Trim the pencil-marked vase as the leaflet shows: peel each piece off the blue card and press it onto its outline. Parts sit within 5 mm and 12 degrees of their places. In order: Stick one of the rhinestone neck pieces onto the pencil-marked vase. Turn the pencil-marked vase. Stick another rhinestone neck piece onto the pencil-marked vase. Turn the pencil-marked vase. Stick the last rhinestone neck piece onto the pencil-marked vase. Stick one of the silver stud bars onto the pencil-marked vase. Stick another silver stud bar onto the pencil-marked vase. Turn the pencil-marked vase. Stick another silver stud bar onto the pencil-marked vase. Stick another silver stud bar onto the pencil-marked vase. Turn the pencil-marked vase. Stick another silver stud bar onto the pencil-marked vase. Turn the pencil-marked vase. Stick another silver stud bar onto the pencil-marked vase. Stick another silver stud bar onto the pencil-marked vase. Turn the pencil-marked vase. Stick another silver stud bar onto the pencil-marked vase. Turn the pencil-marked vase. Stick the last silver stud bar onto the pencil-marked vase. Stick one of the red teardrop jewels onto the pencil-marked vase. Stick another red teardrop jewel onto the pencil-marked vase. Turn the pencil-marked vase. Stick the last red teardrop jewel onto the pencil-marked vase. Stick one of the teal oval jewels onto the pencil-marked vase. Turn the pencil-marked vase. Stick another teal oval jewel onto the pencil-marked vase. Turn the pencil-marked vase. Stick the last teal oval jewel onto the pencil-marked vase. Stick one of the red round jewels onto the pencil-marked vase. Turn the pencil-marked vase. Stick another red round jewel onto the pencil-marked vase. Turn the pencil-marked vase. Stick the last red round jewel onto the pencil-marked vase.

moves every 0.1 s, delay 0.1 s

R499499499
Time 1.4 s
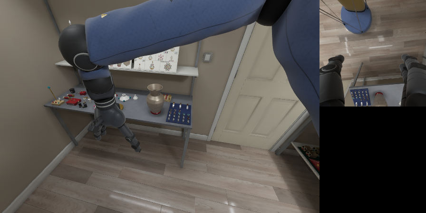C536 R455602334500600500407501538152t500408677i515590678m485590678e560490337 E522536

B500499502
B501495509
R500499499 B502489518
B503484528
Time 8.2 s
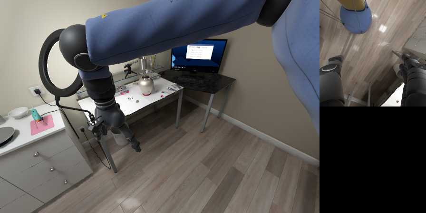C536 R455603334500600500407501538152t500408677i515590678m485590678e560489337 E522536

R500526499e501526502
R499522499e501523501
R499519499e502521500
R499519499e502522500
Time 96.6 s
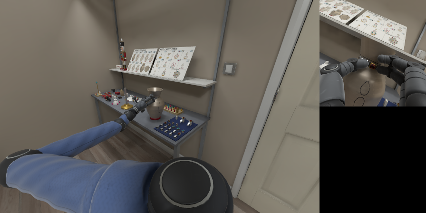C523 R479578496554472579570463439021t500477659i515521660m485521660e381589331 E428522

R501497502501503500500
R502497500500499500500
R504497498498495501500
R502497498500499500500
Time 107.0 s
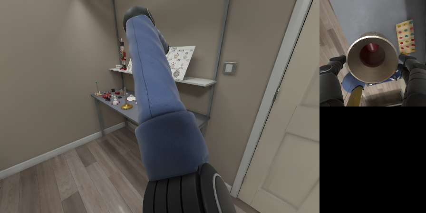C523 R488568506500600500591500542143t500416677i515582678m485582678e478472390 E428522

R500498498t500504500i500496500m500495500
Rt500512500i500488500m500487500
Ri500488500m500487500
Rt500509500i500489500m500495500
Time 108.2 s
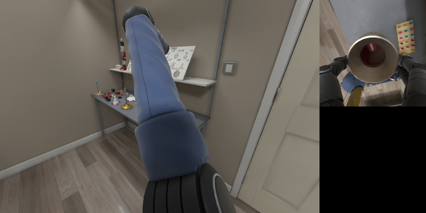C523 R487567506500600500590500543120t500426677i515569678m485568678e478472389 E428522

R500493498t500516502
R499491498
R496490498
R493492498
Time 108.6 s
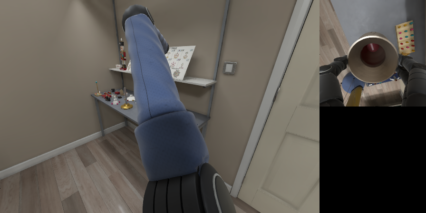C523 R487567506500600500590500543120t500425677i515568678m485568678e477472389 E428522

R490494498
R487493498
R485492498e504504505
R487493497e505504505
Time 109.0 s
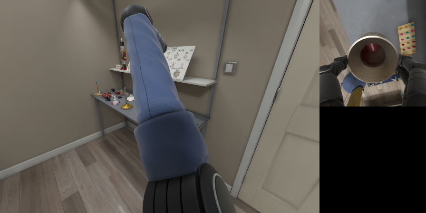C523 R482565506500600500590500543120t500425677i515568678m485567678e476472388 E428522

R492495498500501500500e505505506
R496496498500505500500e507505506
R499496498500511500500e509503505
R501495498500520501500e511501503
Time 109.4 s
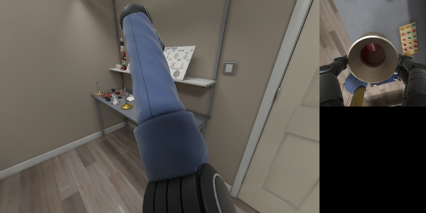C523 R479565506500600500592500539120t500425677i515568678m485567678e476471387 E428522

R501494498500528501500e513498502
R500495498500536500500e514496501
R500495498500541500500e514495500
R501495499501544500500e514495499
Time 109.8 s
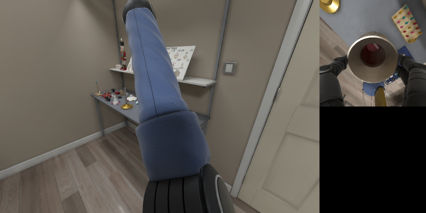C523 R479565506500600500600500495120t500425677i515568678m485567678e479468386 E428522

R501494499501544500500e514495499
R501495498501544500500e514497501
R501495498500544500500e513498502
R501496498500544500500e513499502
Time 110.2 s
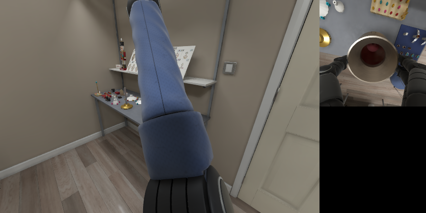C523 R479565506500600500577500436120t500425677i515568678m485567678e484463383 E428522

R500495499501544500500e513499503
R500494498501544500500e512500503
R501494498501543500500e511501504
R501495498501538500500e510502506
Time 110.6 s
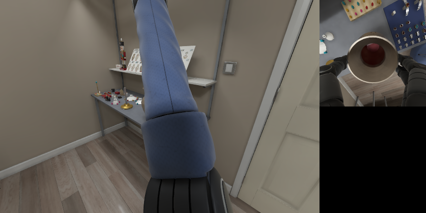C523 R479565506500600500522500402120t500425677i515568678m485567678e489460381 E428522

R500495499500532500500e509504507
R500495499500523500500e506506508
R500495499501516500500e504506507
R501496498e502506507
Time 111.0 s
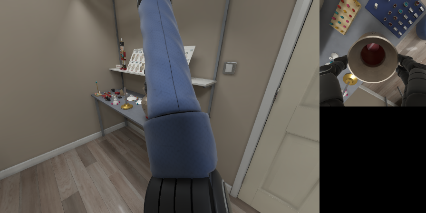C523 R478565506500600500480500402120t500425677i515568678m485567678e493459380 E428522

R501497498
R501498498
R501498498500500500500
hold
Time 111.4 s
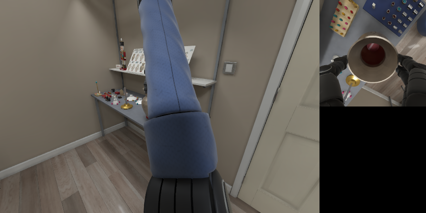C523 R479566506500600501476501403120t500425677i515568678m485567678e493459380 E428522

R500496498
R500496498
R500497499
hold
R501496499
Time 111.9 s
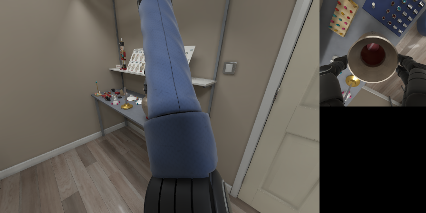C523 R479567506500600500476500403120t500425677i515568678m485567678e493459380 E428522

hold
hold
hold
hold
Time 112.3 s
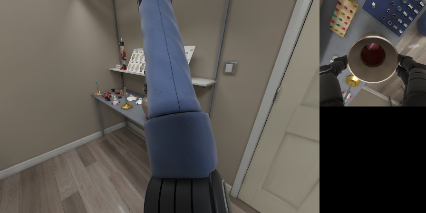C523 R479567506500600500476500403120t500425677i515568678m485567678e493459380 E428522

R500498498500501500500t500512501i500490501m500489501
Rt500504500i500497500m500496500
Rt500499500i500501500m500501500
R501496498t500498500i500502500m500502500
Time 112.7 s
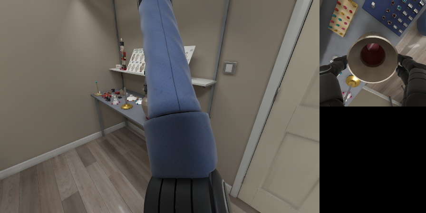C523 R478567506500600500475500403122t500424677i515569678m485568678e493459381 E428522

R501490498500499500500t500498500i500504500m500504500
R501483498t500497500i500504500m500504500
R501476499t500493500i500510500m500512500
R501473499t500494500m500512500
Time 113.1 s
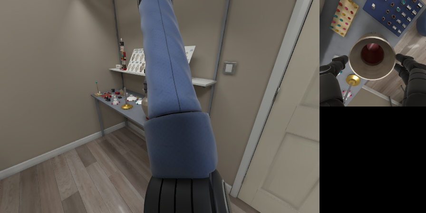C523 R478563506500600500476500403131t500420676i515573678m485573678e493459380 E428522

R501480499t500499500m500508500
Rm500501500
Rm500498500
Rt500501500
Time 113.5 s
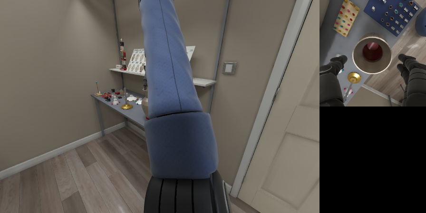C523 R479557506500600500476500403142t500417677i515580678m485583678e494457379 E428522

R503497497t500506500i500496500m500496500
R513492492501495499500t500512500i500489500m500488500
R526488487502489498500t500511500i500489500m500488500
R540486481503481497500t500508500i500489500m500488500
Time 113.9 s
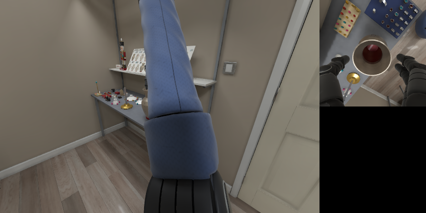C523 R481557505500600501478501402130t500424677i515576678m485576678e494456378 E428522

R549487478504475495500t500505500i500489500m500488500
R550492478504472495500t500504500i500489500m500488500
R545498481503472494500t500506500i500489500m500488500
R541506484502473494500t500507500i500489500m500488500
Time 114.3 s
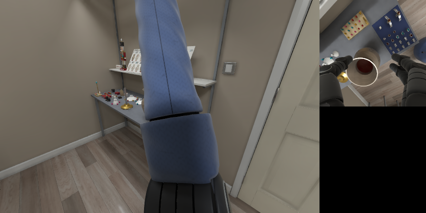C523 R501552497505600508516507402104t500433677i515560678m485559678e491449368 E428522

R536510486502473494500t500509500i500488500m500488498
R533514488502472495500t500509500i500488495m500488493e484505503
R530517489502472495500t500509500i500488489m500488487
R528521490502473495500t500509500i500487483m500488485
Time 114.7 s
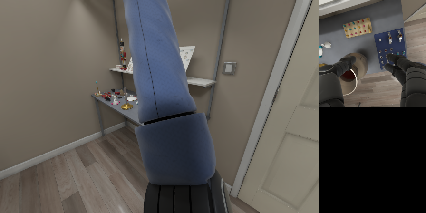C523 R516558492508599514554508416078t500443677i515544675m485543673e483448364 E428522

R525523491502473495500t500510495i500489487m500489489
R522525493501472495500t500512489i500490493m500490495
R521526493501472495500t500512485i500490498m500491499
R519527494501472496500t500512487i500488500m500489500e493518520
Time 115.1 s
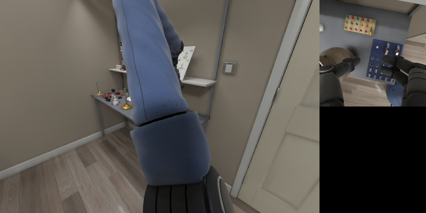C523 R525568490508598519583504445049t500458669i515530661m485529660e475453368 E428522

R518528494501472496500t500509492i500495499m500495499e497518520
R516528495501472496500t500507497i500495500m500495500
R515528495501472496500t500506500
R513528496500472497500t500505500m500498500
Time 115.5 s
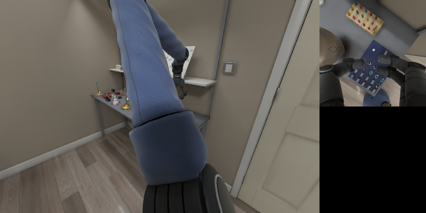C523 R532581488505597523598499482029t500470658i515521660m485521660e471459374 E428522

R514528496500472497500t500508500
R513527496500472497500e509521525
R512526495501472498500t500502500
R512525495501472498500t500500499i500498499m500498499
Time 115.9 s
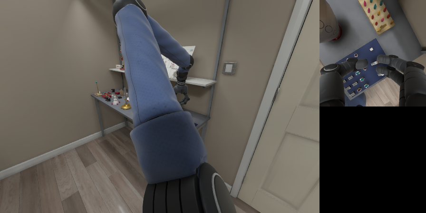C523 R537593487499597524597495523020t500477659i515520660m485520660e472467382 E428522

R512525495501472498500t500502500i500499500m500499500
R511523496500472498500t500502499i500498499m500499499e516521524
R511521496500472499500t500502500i500501500m500501500
R511519495500472499500i500501500
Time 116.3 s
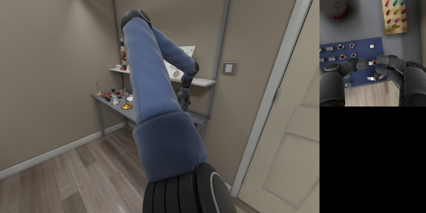C523 R542604485493597523580492560017t500479658i515518660m485519660e475475391 E428522

R511518495501472499500
R509514496501477500500
R507510496500483500500
R504504497500491500500
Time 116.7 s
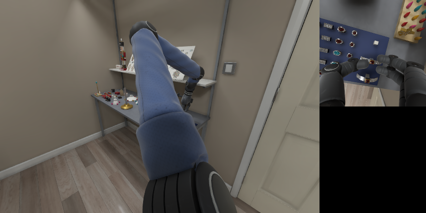C523 R545611484486597519554491584018t500479658i515519660m485519660e481482398 E428522

hold
hold
R501508499500500500500e509506506
R501517499500499501500
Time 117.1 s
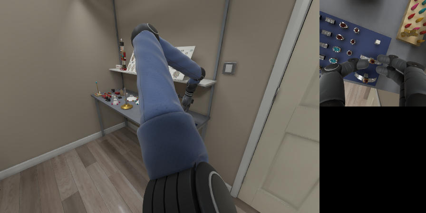C523 R546612483485597519549491587018t500479658i515519660m485519660e482484400 E428522

R501519499
R501514499
R501508499
R500503499
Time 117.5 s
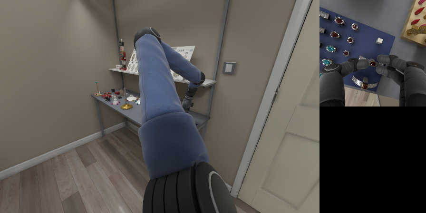C523 R546620483484597518548492587018t500479658i515519660m485519660e484486402 E428522

R500500499
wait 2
Rt500505500i500495500m500496500
hold
Ri500495500m500496500
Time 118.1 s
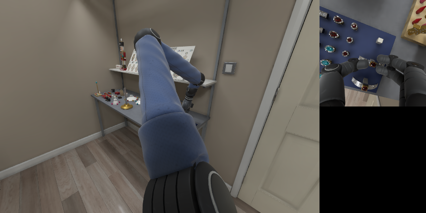C523 R546621484484597518548492587017t500479658i515519660m485519660e484487402 E428522

Rt500503500i500495500m500496500
Rt500503500i500495500m500500501
Rt500499500i500495500m500501500
Rt500498500i500495500
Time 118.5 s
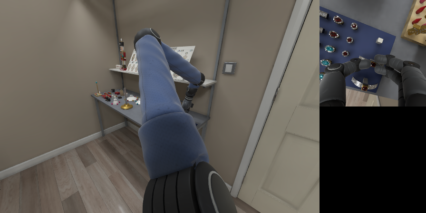C523 R546621484484597518548492587007t500484659i515512660m485516661e484487402 E428522

Rt500501499i500500499m500498499
Rt500503499i500500499m500496499
Rt500503500i500498500m500497500
Rt500501500i500500501m500499500
Rt500502499i500499500m500498499
Rt500503498i500499499m500497498
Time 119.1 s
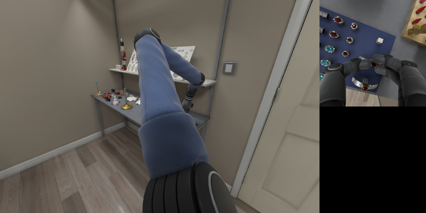C523 R546621484484597518548492587005t500485659i515508660m485516661e484487402 E428522

hold
R501496499t500504498i500498499m500495498
R500492498500500499500
R500486498
R500479499
R495474496503504500500
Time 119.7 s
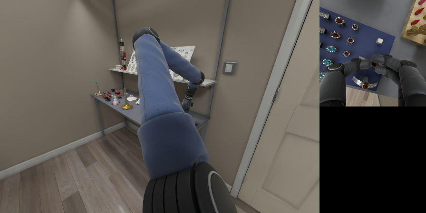C523 R545618483485597518548491587003t500486659i515506659m485516661e482486401 E428522

R484470490509512500500
R472466485514518499500e452474465
R466463483516520498500e441475457
R464465484517520497500e434483453
